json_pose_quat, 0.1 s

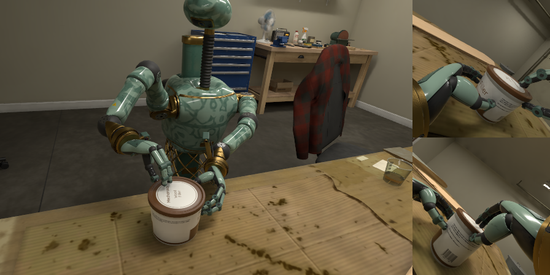R 538 -287 105, 63 29 -72, 66 30 69, 24, tips 12 17 105, 18 53 105, 3 53 106. L 558 -223 57, 31 -93 -17, -95 -32 0, 55, tips 13 -11 105, 18 -79 105, 3 -77 105. Camera 975 -398 433, -81 38 -44, 38 92 9
{"right": {"position": [0.538, -0.287, 0.105], "rotation": [0.202, 0.500, 0.781, 0.313], "gripper": 0.024, "thumb": [0.012, 0.017, 0.105], "index": [0.018, 0.053, 0.105], "middle": [0.003, 0.053, 0.106]}, "left": {"position": [0.558, -0.223, 0.057], "rotation": [0.374, 0.621, -0.448, 0.523], "gripper": 0.055, "thumb": [0.013, -0.011, 0.105], "index": [0.018, -0.079, 0.105], "middle": [0.003, -0.077, 0.105]}}

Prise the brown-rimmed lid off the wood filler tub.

{"right": {"position": [0.538, -0.287, 0.112], "rotation": [0.190, 0.501, 0.791, 0.296], "gripper": 0.005, "thumb": [0.013, 0.021, 0.105], "index": [0.018, 0.048, 0.105], "middle": [0.004, 0.047, 0.106]}, "left": {"position": [0.556, -0.225, 0.056], "rotation": [0.376, 0.620, -0.450, 0.521], "gripper": 0.050, "index": [0.018, -0.074, 0.106], "middle": [0.003, -0.075, 0.105]}}
